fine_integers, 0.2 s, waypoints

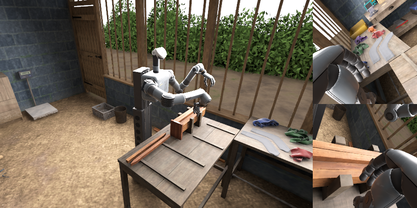R 475 -20 1026, 1 0 -100, -62 78 0, 32, tips 17 23 124, 26 71 125, 6 71 124, -15 71 121. L 478 377 1169, 19 -4 -98, -96 18 -20, 32, tips 17 -23 123, 26 -71 125, 6 -71 124, -15 -72 121. Base. Camera 804 -1440 1815, -42 80 -44, 89 46 0
47483,-1983,102586,-10332,29592,-5,3186,1721,2274,12355,2570,7084,12473,560,7135,12404,-1477,7141,12113,47842,37681,116946,-19269,23112,-2305,3204,1664,-2253,12329,2571,-7094,12462,560,-7119,12412,-1482,-7194,12110,0,0,0

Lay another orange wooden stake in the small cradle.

48756,-5736,102572,-6114,30744,-21,3226,1718,2272,12350,2533,7091,12470,560,7138,12400,-1432,7147,12109,47829,37752,116890,-19272,23109,-2302,3219,1671,-2223,12334,2529,-7117,12465,560,-7138,12418,-1520,-7225,12115,0,0,0
